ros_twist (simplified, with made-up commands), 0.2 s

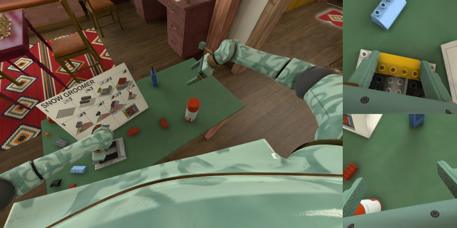R 564 -237 224, 30 57 -76, 89 -46 0, 110. L 313 346 30, -7 58 -81, 99 11 -1, 62. Base. Camera 109 -18 686, 47 -11 -88, -23 -97 0

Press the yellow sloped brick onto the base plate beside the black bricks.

right_twist: {linear: {x: 0.002, y: 0.001, z: -0.001}, angular: {x: 0.00, y: 0.00, z: 0.00}}
right_gripper: {position: 0.110}
left_twist: {linear: {x: 0.007, y: 0.001, z: 0.036}, angular: {x: 0.09, y: 0.02, z: 0.00}}
left_gripper: {position: 0.052}
cmd_vel: {linear: {x: 0.000, y: 0.000}, angular: {z: 0.00}}
